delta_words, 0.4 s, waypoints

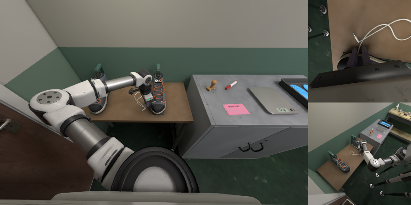R -51 552 441, 0 100 0, -41 0 91, 15. Base. Camera 602, 0 77 63, 100 0 0

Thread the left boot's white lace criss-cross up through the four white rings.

R left 4 down 7 near 3 tipaway 0 B500500500
